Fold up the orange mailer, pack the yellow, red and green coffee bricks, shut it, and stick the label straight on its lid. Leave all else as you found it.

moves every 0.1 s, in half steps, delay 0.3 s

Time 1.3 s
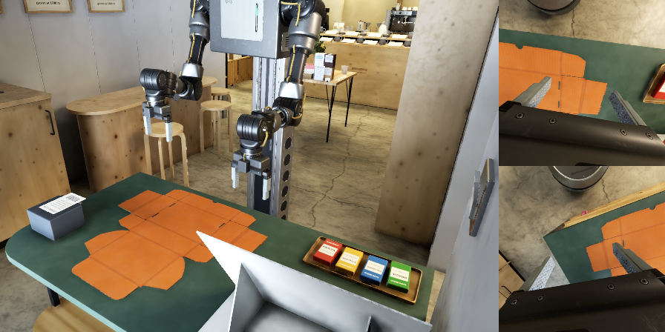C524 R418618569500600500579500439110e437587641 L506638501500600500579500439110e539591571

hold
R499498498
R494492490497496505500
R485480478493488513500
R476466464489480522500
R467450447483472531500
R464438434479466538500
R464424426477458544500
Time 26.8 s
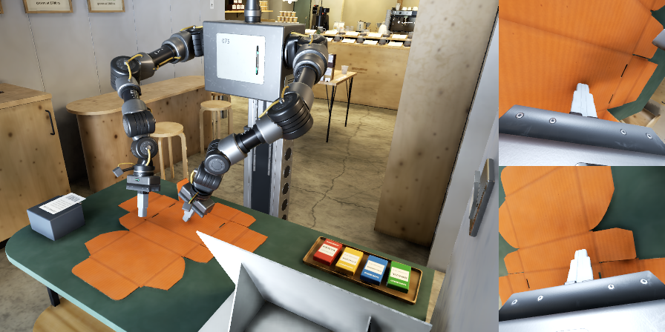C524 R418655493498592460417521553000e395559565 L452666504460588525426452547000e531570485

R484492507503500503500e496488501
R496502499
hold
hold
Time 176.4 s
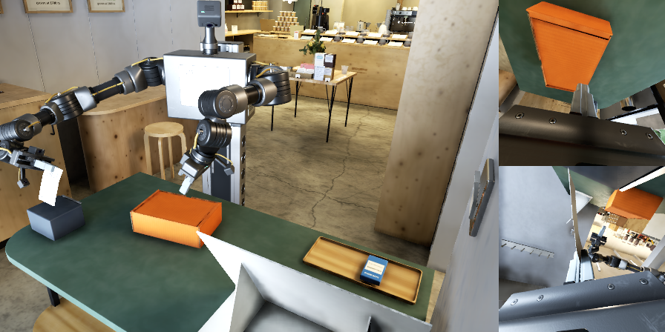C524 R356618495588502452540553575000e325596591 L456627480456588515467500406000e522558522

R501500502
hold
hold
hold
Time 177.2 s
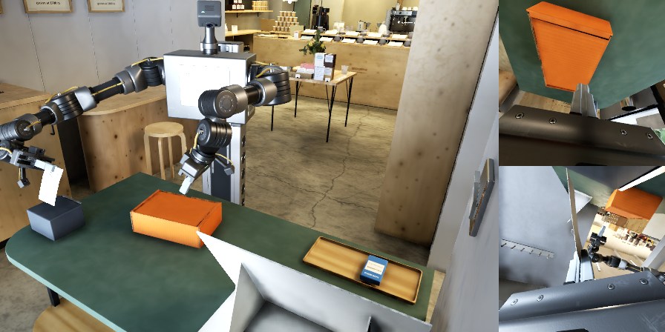C524 R357618496588502452540553575000e324596591 L456627480456588515467500406000e522558522

R603498506493494503500 L500500502
R606498504493494503500
R602496503494494501500
R602498503494494501500
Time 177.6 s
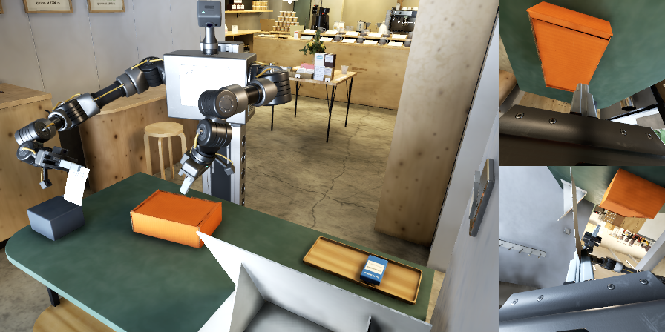C524 R379617496590501456536556574000e326604594 L456627480456588515467500406000e522558522

R604498504494494501500e526520484
R604498504495494503500e529518480
R603498506495494503500e536520478
R601498505493494503500
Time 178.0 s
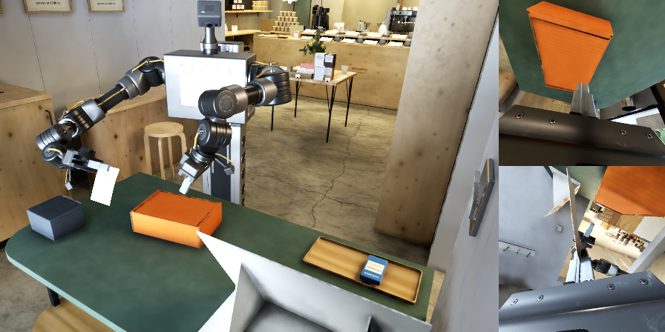C524 R401617497591500460532560573000e332612592 L456627480456588515467500406000e522558522

R602500503494494501500
R604500504496496501500 L501500502
R604498504496496501500
R596498504495494503500
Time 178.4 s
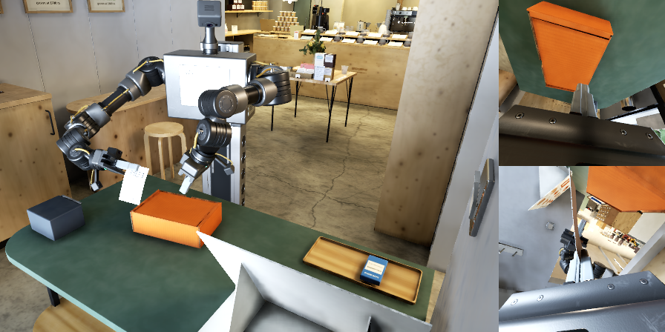C524 R423617497593500464528564572000e339615587 L456627480456588515467500406000e522558522

R561498504496496501500
R520498503
hold
hold
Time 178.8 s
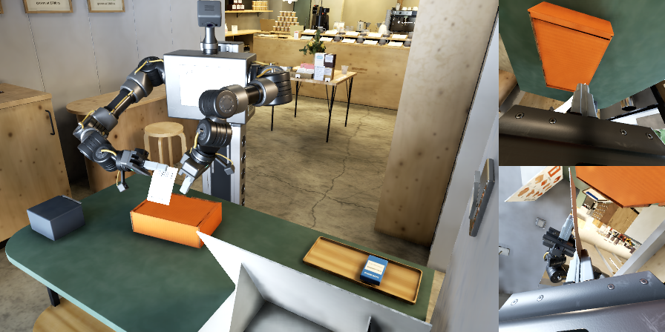C524 R444616498595500468524567571000e350619580 L457627480456588515467500406000e523558521

hold
hold
hold
L502498500
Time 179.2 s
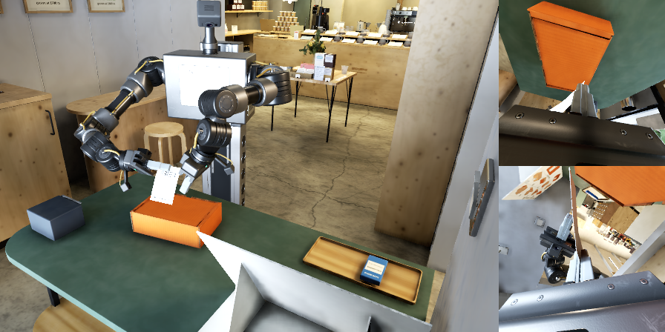C524 R444616498594500467525567570000e351619579 L456627481456588515467500406000e523558521

hold
R500500500
L500500500
hold
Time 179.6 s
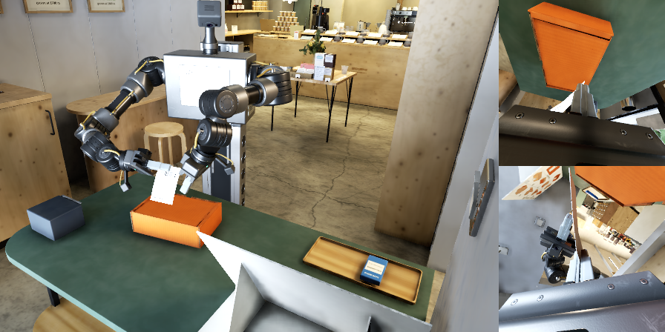C524 R444616498594500467525567570000e351619579 L457627480456588515467500406000e523558522

R500512500 L485506505
R500534500 L458518511
R500548500502500500500 L441528515500498500500
R500548502504500499500 L439532517
R501542504509500498500 L448532519
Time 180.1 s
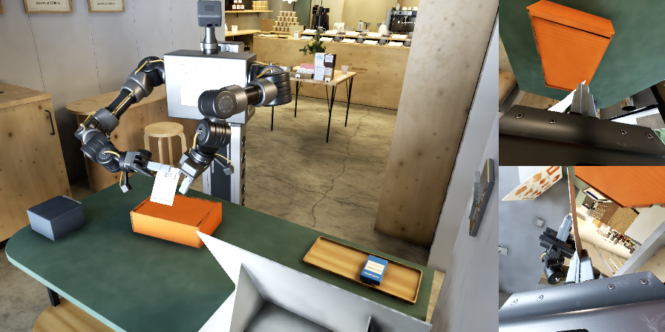C524 R444617498594500467524567570000e351620579 L456627481456588515467500405000e522559521

R503536505513500497500 L460536522
R503530505515500495500 L470536522
R501526504516500493500 L475538519
R501522502515500495500 L480538514
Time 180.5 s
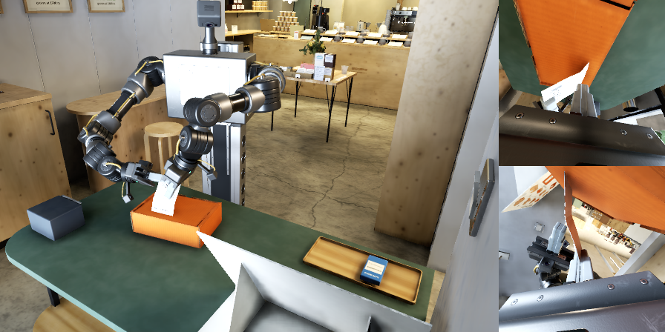C524 R444628498594500467525563573000e353623581 L443634485456588515468500405000e515564521

R500514500515500495500 L489540510
R500510500511500496500 L497538503
R500512500 L501536502
R500508500502500500500 L500526502
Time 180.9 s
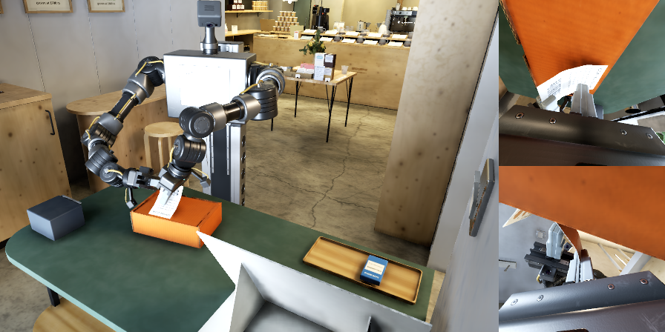C524 R445633499595500468527554580000e355626582 L438643488456588515468500405000e513569522

R500504500
hold
hold
hold
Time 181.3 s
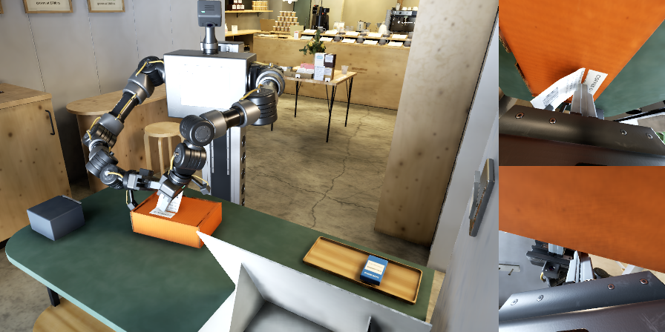C524 R445635499595500468528550582000e356626582 L438648489455588515468499405000e512573522

R499502498
R499502496
hold
hold
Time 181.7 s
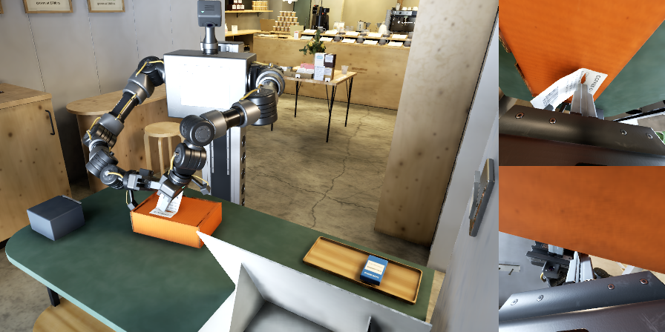C524 R445635499595500468528550582000e356627582 L438648489455588515468499405000e512574522

hold
R499504498500500500520
hold
hold
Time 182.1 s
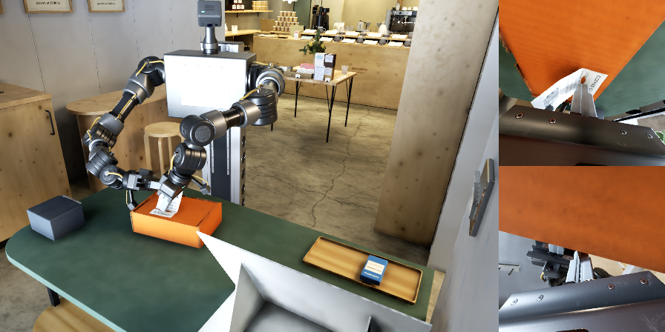C524 R444635499595500468528550582000e356626582 L438648489455588514468499405000e512574522

hold
R500500498
hold
R503494505
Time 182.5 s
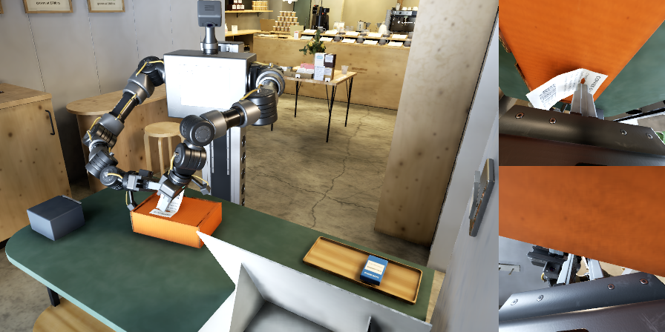C524 R444635499595500468528550582020e356627582 L438648489455588515468499405000e512574522

R506484518
R503476530
R491470539
R468468540 L500508500
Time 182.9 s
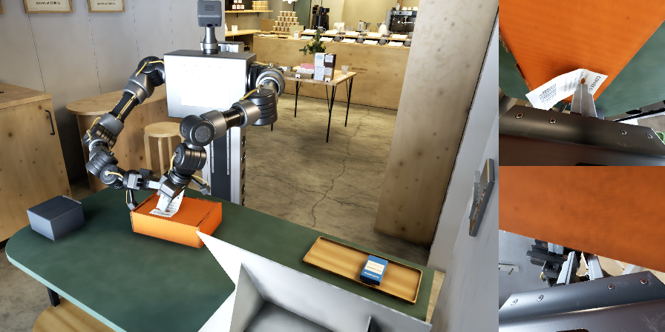C524 R445634500595500468528550582020e356627582 L438648489455588515468499405000e512574522

R441470540 L500500500
R424472536 L501492502
R419474532500500500500 L503482507
R437478524 L508482520
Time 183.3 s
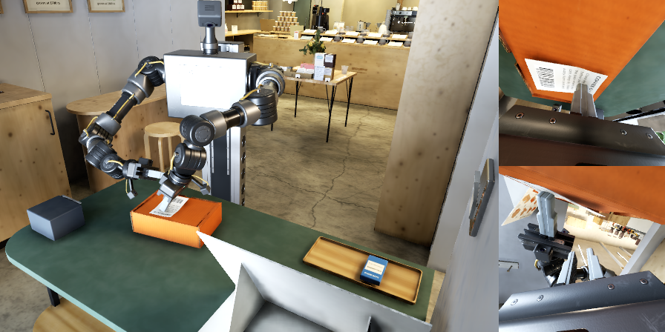C524 R441628508594500467528550582020e349628588 L438648489455588515468500405000e512574522

R468488513 L515492541
R493498503 L517510541
R500500498 L511528523
L504520509e508506500
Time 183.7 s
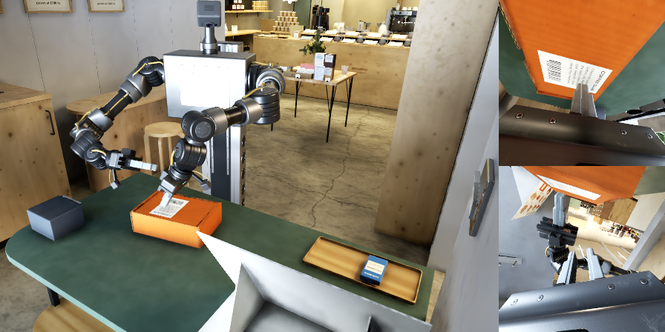C524 R426623514594500467529550582020e338625597 L439645492456588515468500405000e515572521

L501490513
L505480530
L516484547
L518506545
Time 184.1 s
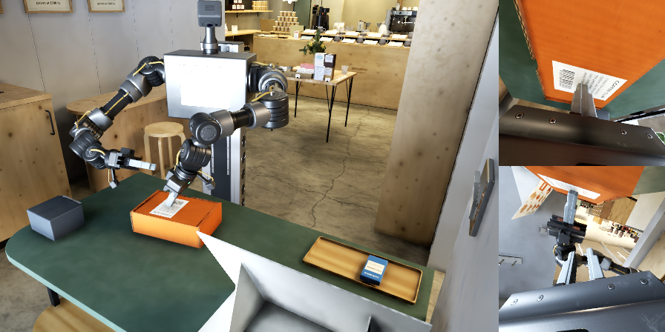C524 R426623514594500467528550582020e337624597 L441648496456588515468500405000e522575521

L511528525
L500530508
L500518502
R500502500
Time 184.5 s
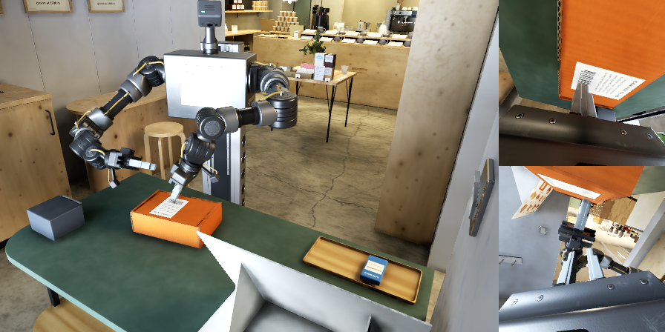C524 R426623514594500467528550582020e337624597 L443647505456588514468500405000e529575521

hold
hold
hold
L502492499502500499520
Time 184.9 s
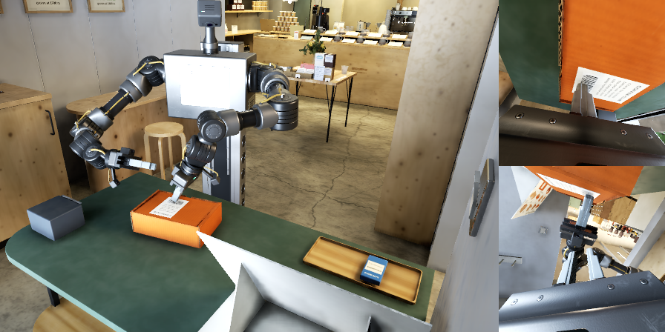C524 R426623514594500467528550582020e337624597 L444648505455588514468499405000e530577521

L507468497
L517444488
L534436479
L545436474
L548436470
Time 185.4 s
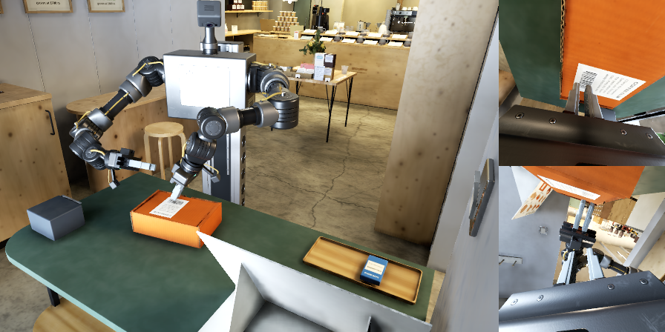C524 R426623514594500467528550582020e337625597 L444644504455588515468500405018e530575521

L548436470
L545442474
L528462484
L510486494
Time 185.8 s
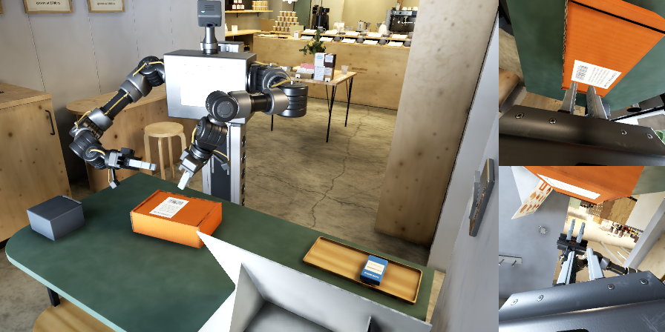C524 R426623514594500467528550582020e337625597 L454630499455588515468500405020e536567522

hold
L500502500
hold
hold
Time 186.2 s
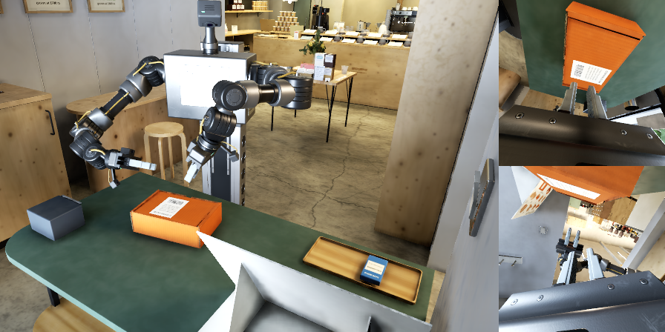C524 R426623514594500467528550582020e337625597 L459624496455588515468500405020e539561522

hold
hold
hold
hold
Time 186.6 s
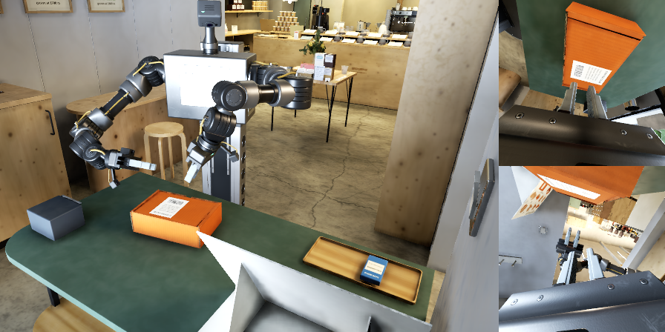C524 R426623514594500467528550582020e337625597 L459624496456588515468500405020e539561522

hold
hold
hold
hold
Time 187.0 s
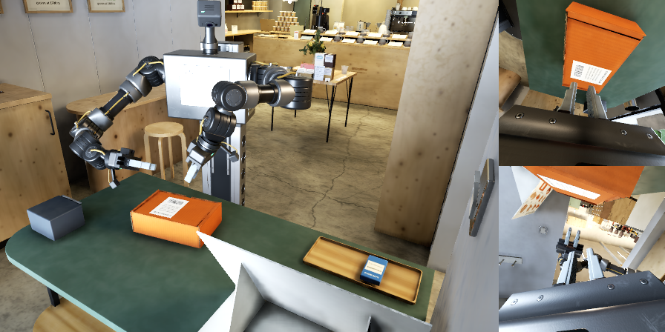C524 R426623514594500467528550582020e337625597 L459624496456588515468500405020e539561522

hold
hold
hold
hold
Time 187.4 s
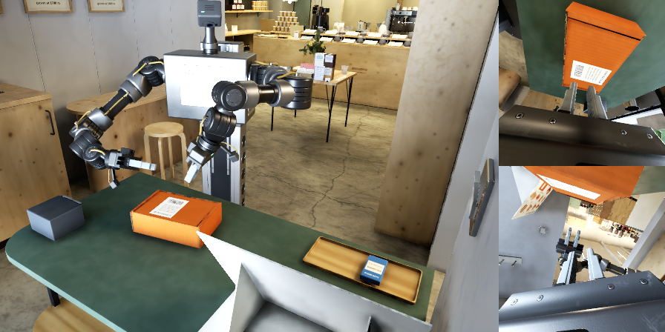C524 R426623514594500467528550582020e337625597 L459624496456588515468500405020e539561522

done
